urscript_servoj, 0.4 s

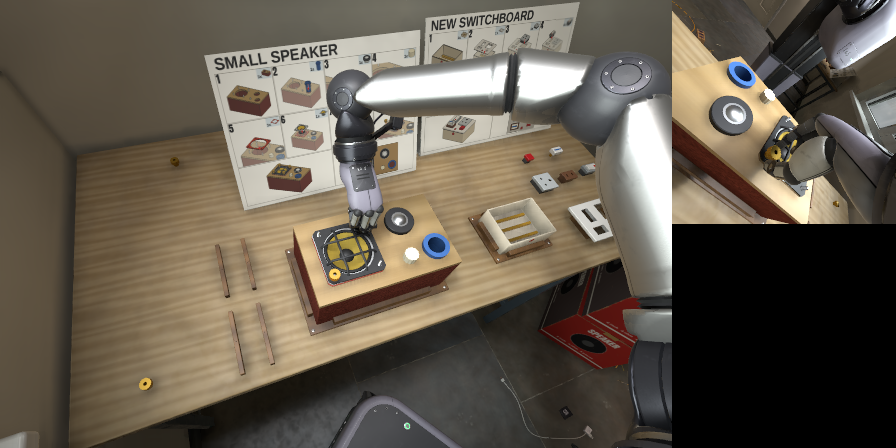R joints 117 51 41 80 -37 -90 -130, 439 -254 144, 0 1 -100, -78 63 0, 11, tips 13 22 104, 13 56 106, 5 37 62, -8 34 55. Torso joints 802. Base. Camera 338 49 630, 23 -47 -85, -82 -56 9
servoj([2.0402, 0.8835, 0.7202, 1.3970, -0.6428, -1.5685, -2.2680])
rq_move(219)
set_thumb([0.013, 0.022, 0.104])
set_index([0.013, 0.056, 0.106])
set_middle([0.005, 0.037, 0.062])
set_ring([-0.008, 0.034, 0.055])
set_torso([0.802])
set_base([0.000, 0.000, 0.0000])

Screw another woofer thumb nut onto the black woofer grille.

servoj([2.0393, 0.8788, 0.7205, 1.3958, -0.6474, -1.5739, -2.2785])
rq_move(232)
set_thumb([0.013, 0.026, 0.104])
set_index([0.013, 0.052, 0.105])
set_base([0.000, 0.000, 0.0002])
